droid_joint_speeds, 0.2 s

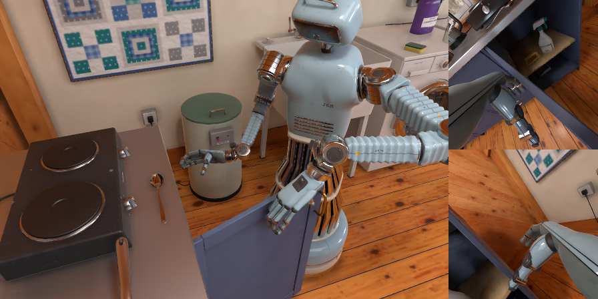R joints -30 19 -5 99 94 54 25, 275 -473 596, 96 -9 -26, -9 -100 0, 99, tips 16 31 129, 25 147 127, 6 147 127, -12 147 123, -27 150 106. L joints 85 63 -72 117 71 -60 35, 515 48 787, -26 24 -94, -68 64 35, 108, tips 16 -23 126, 25 -155 127, 6 -155 127, -11 -156 122, -28 -156 103. Torso joints 243. Camera 1170 176 1512, -70 -38 -60, -46 89 -3

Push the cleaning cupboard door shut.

[0.00, 0.00, 0.00, 0.00, 0.00, 0.00, 0.00, 0.08, 0.000, 0.000, 0.000, 0.000, 0.000, 0.000, 0.000, 0.000, 0.000, 0.000, 0.000, 0.000, 0.000, 0.000, 0.000, 0.11, -0.48, 0.04, -0.08, 0.11, -0.32, 0.71, 0.00, 0.000, 0.000, 0.000, 0.000, 0.000, 0.000, 0.000, 0.000, 0.000, 0.000, 0.000, 0.000, 0.000, 0.000, 0.000, 0.000]
